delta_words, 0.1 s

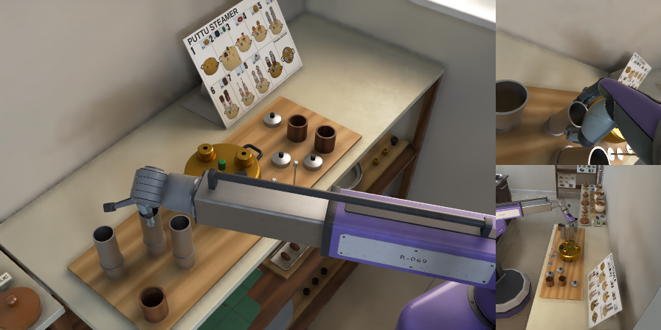R -237 995 834, 0 100 0, -24 0 97, 42, tips 15 17 122, 24 73 123, 6 73 122, -8 30 73, -17 31 64. Base. Camera 1148, -1 71 70, 100 1 0

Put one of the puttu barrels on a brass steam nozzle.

R right 1 up 11 away 1 close 15t502521495i499488498m500489497r500499496l501499496 B500500500
